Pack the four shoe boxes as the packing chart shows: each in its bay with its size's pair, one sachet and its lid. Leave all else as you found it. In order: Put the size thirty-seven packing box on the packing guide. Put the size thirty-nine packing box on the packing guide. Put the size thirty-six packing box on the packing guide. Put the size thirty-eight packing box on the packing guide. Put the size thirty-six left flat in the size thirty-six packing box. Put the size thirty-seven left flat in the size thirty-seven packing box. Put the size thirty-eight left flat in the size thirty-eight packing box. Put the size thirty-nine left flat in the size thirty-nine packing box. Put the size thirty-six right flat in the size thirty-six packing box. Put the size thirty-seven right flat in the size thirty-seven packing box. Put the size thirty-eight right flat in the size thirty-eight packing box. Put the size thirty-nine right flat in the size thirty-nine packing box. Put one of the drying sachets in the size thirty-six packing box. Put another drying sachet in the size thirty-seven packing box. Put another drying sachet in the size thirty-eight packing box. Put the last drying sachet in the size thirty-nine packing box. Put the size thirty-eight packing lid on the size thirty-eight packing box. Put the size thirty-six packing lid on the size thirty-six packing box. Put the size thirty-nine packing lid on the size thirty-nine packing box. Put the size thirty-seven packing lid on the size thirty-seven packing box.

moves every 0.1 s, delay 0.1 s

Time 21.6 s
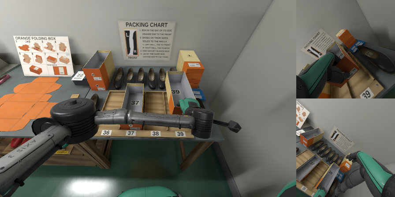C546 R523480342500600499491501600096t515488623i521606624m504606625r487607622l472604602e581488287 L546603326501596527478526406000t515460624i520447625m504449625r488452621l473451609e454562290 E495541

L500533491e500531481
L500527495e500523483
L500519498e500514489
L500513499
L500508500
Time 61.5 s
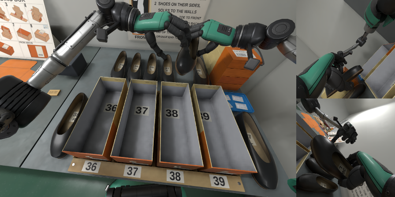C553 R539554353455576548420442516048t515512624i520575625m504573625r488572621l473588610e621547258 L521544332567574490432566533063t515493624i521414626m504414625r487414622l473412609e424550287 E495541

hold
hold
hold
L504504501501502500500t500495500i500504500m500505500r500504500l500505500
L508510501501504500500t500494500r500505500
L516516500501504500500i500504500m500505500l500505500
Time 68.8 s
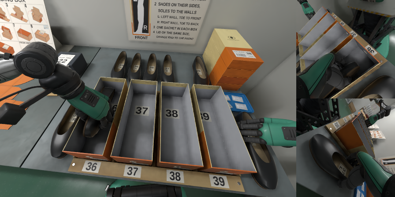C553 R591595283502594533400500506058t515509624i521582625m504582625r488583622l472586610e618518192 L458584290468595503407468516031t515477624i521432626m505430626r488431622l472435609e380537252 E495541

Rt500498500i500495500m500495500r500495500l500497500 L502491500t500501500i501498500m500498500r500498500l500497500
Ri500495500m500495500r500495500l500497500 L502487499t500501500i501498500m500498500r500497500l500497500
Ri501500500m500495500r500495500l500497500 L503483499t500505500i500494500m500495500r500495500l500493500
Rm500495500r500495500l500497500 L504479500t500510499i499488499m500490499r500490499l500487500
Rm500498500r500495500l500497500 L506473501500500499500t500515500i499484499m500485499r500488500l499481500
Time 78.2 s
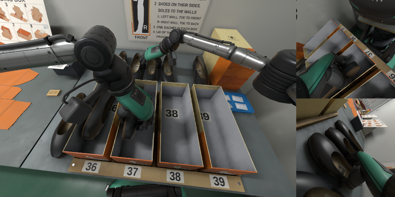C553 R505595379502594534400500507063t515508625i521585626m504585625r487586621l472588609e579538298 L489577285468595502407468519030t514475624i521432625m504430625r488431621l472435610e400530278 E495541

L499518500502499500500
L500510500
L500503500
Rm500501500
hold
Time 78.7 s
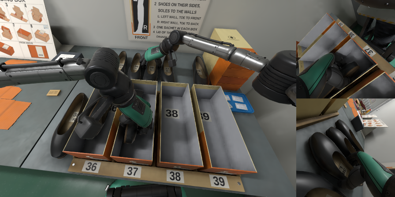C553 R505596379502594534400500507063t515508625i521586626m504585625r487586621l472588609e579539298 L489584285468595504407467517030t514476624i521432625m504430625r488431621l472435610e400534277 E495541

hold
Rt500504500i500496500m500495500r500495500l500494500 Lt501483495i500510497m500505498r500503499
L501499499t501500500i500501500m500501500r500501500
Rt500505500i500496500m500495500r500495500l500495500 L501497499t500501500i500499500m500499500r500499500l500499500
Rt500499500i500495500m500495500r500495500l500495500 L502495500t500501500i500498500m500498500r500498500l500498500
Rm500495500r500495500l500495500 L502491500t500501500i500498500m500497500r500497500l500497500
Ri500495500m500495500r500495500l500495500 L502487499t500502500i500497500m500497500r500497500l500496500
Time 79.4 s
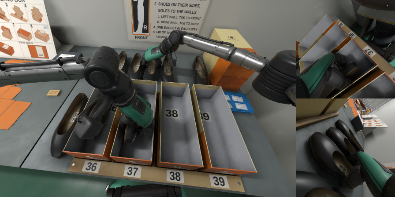C553 R505596379502594534400500507055t515511625i521581626m504580625r487580621l473582609e579539298 L489583285468595504407468517034t515478624i521430625m504428626r488430622l472434610e400533277 E495541

Ri500501500m500495500r500495500l500495500 L502482499t500508500i500492500m500492500r500492500l500488500
Rt501508499i500496499m500499499l500497500 L503478500t500514499i500485499m500487499r500488500l500485500
Rt501522497i499490498m500496498 L505474500t500517499m500485499r500487500l500483500e505486504
Rt502535493i499483497m500492497r500496499 L505472499t500510500i500492500m500491500e505484504
Rt502536492i499482496m500490497r500495499 L504476499t500502500i500498500m500498500
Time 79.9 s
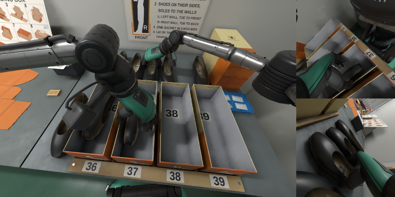C553 R505596379502594534400500507052t515510624i521578625m504577625r487575622l473575609e579539298 L491573285468595504407467517060t515491624i521416625m504415625r488418622l472418610e402529279 E495541

Rt503537491i500479496m500488497l500499500 L503482500l500498499
Rm500487497r501494499l500497500 L502488502499500499500i500501500m500502500
L502492506499501496500
L504487516499502490500
R500496500 L508477527498503483500
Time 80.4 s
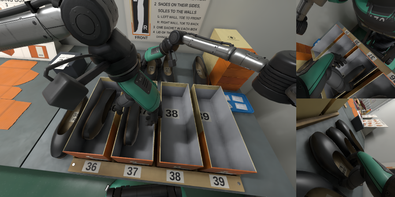C553 R505596379502594534400500507050t515512624i521577625m504575625r488574621l473573609e579539298 L493564286470595504406470518064t514493624i521414625m504414625r488414622l472412609e403525280 E495541

R500488500 L511468538498505475500
R501478500500500501500 L513464546497506470500
R508466498500501504500t501537491m501489498l500498500 L516465550497506468500e506519504
R518456496502502508500e527487491 L520471551497505468500
R531453489503503514500e544491479 L526479551497505468500
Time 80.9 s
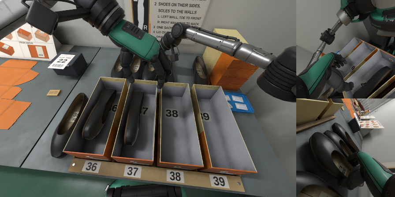C553 R506587379500594534400498508049t516512624i521577625m504575625r488574621l473572609e582536298 L501548307516599499405516527064t515493624i521414625m504414625r488414622l472411609e402533279 E495541

R540454481504504519500e554499468 L530487550497506468500
R545460470504504522500t500537491m500489497l500499500e559504456 L531497542497505472500
R545465462504504522500 L529505531498503478500
R543468458504505522500 L523508517500502487500
R539471460504504520500 L515508506500501494500
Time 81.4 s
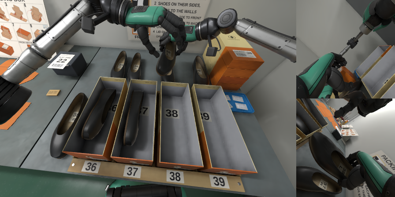C553 R525564367473586542408464513049t516511624i521577625m504575625r488574621l473572609e610535278 L517541330563577490429563532064t515493624i521414625m504414625r488414622l472411609e419547286 E495541

R530477469503503515500 L507505500
R519485479501502510500
R509493490500501505500t499538491l501499500
R503498497500500502500 L499501501
R500500500
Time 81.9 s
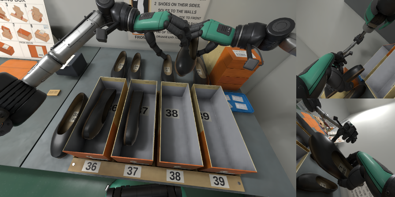C553 R539553353456575549420443516049t516511624i521577625m504575625r488574621l473572609e624535257 L521543332567573490433566533064t515493624i521414625m504414625r488414622l472411609e423549287 E495541

hold
L501500499t500495500i500504500m500503500r500503500l501504500
L504504498501501500500t500493500i500506500m500505500r500505500l500507500
L508510497502502500500m500505500l500506500
L515515496502502500500t500495500i500505500m500505500r500505500l500506500
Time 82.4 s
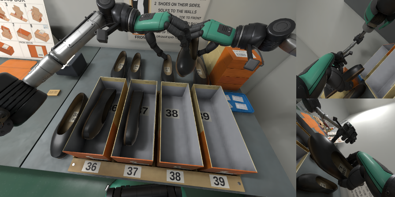C553 R539553353455575549420442516050t515511624i521577625m504575625r488574621l473572609e624535257 L522544332567573490433566533058t515489624i521417625m504416625r488416622l473415609e424550287 E495541

L520518495502502501500t500496500i500505500m500505500r500505500l500506500
L520516495t500496500i500505500m500505500r500505500l500506500
L517511496i500505500m500505500r500505500l500506500
L510505497t500496500i500505500m500505500r500505500l500506500
L503502499i500504500m500505500r500505500l500506500
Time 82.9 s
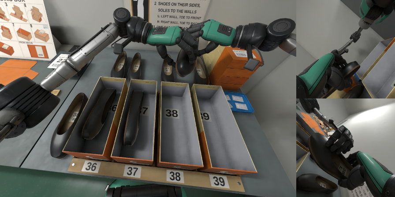C553 R539553353455575548420442516050t515511624i521577625m504575625r488574621l473572609e624535257 L531553330566574490433565537044t515483624i521425625m504424625r488423622l472425609e430553287 E495541

Lt500497500i500504500m500505500r500505500l500506500
Lt500497500i500504500m500505500r500505500l500505500
Lt500497501i500504500m500499500r500505500l500505500
Lt500496500i500504500r500505500l500505500
Li500502499m500503499r500501500l500501500
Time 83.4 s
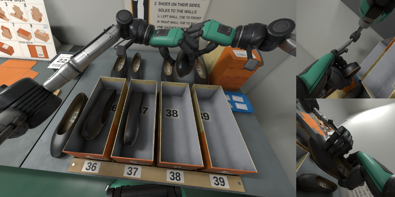C553 R539553353455575549420442516050t514511624i521577625m504575625r488574621l473572609e624535257 L532553330566574490433565537034t515479624i521431625m504429626r488430622l472433609e430553287 E495541

Lt502482496i499509498m500508499r500503499l500499500
Lt503470490i499515495m500511497r500506498
Lt503467488i499518495m500510497
Lt503466488i500519494m501512496
Rt501538491i499481496r500496499l499499500 Lt503467488l500502500
Li499520494
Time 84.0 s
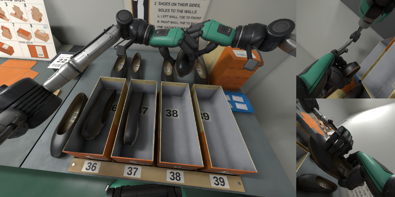C553 R539554353455575549420442516050t514511624i521577625m504575625r488574621l473572609e624535257 L532553330566574490433565537030t515476624i521432625m504430625r487431622l472434609e430553287 E495541

Li499519494
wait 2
Rt500520498i500490499m501495499r500498500
R501498499t499500500i500499500m500499500r500500501l501500500
Rt500499500i500501500m500501500r500501500l500501500
R501498499t500499500i500502500m500502500r500502500l500502500
R504494498t500499500i500502500m500503500r500503499l499503500 Ll501502500
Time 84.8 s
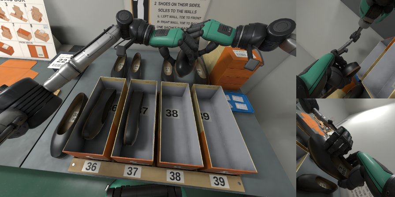C553 R539553353455575549420442516053t515508625i521578626m504576626r487574622l473572609e624535257 L532553330566574490433565537030t515476624i522432625m504430625r487431622l472435609e431554287 E495541

R508487496t500498500i500503500m500503500r500504500l500504500
R514480495499500498500t500495500i500508500m500509500r500510500l500513500 L500498498
R519476495499499495500t500498500i500506500l501511500 L499497495500500502500t500467487
R517484501497498488500t501500500r500507500 L496494484500499508500e485488500
R512495508495497479500t500502500l500503500 L494490471500497515500
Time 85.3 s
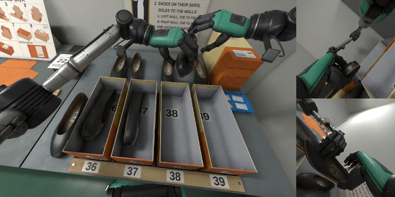C553 R545546352457577548418445516064t514505625i521585626m504584626r487583621l473584610e625532254 L531553329565575490432564536029t517476624i522432625m504431625r487433621l473437609e430553287 E495541

R508507516493497471500t500502500l499503500 L490487456500496524500
R505515520492497467500t500502500e478492543 L488486445500495530500t499467488
R504523520492498469500 L488490440500494533500e482447501
R504530517494498473500 L489496439500494534500e496447502
R505542513496498482500 L490504443500495532500e507454502
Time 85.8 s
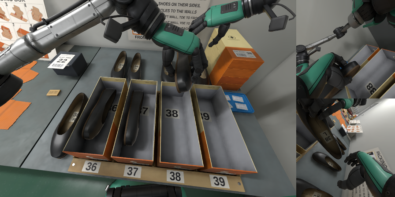C553 R551551359498593536401493514063t515507625i521585626m504586625r487586621l472589609e616529272 L525549305526596493408527530029t517476624i522432625m504431626r487433621l473437609e418534288 E495541

R506551509499499490500 L492509450500495528500e512464502
R506553506500500496500 L495511465500496519500e513477502
R506548504 L498509480499498511500t499467488r501505499e510489502
R505535503 L499504491499499505500
R504523501 L499501497500500502500
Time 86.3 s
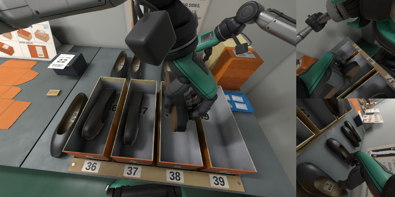C553 R555576364515593532402511513063t515508625i521585626m504586625r487586621l472589609e612534276 L520554282483598493404485523029t516476624i522432625m504431626r487432622l473437609e422517289 E495541

R502510500
hold
hold
R499500500
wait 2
R502501499 L502506498501500502500
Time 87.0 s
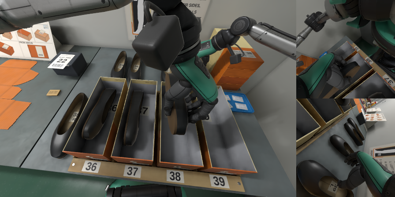C553 R556582365515593533401511513063t515508625i521585626m504586625r487586621l472589609e613536276 L519554282481598493404483523029t515476624i522432625m504431626r488432622l473437609e423517289 E495541

R504502499499499500500 L503516497501500504500
L504529497503500506500
L503538498505499508500e513503504
L501541498505499507500e511502503
L500539498505499505500e509503502
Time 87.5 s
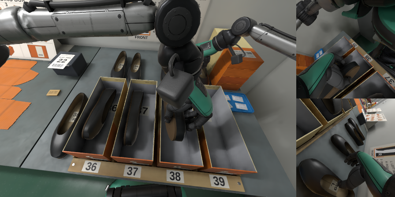C553 R557583365515594532401511512063t515508625i521585626m504586625r487586621l472589609e613536276 L520566281473596496406474521029t514476624i522432625m504431626r488432622l473437609e427518290 E495541

L500534498504499503500
L499527498503499501500
L499518499
L500510500
L500504500501500500500
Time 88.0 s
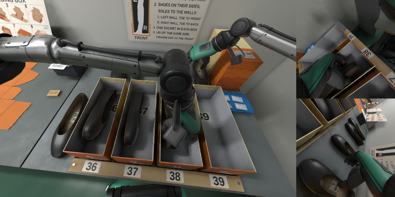C553 R557584365515594532401511512063t515508625i521585626m504586625r487586621l472589609e612536276 L520583281467595501407468518029t514476624i522433625m505431626r488432622l473437609e430522291 E495541

L500501500
hold
hold
R501506500 Lt500483496i499510498m500506498r500503499
R502514500 L500499500t499500500i500501500m500501500r500501500
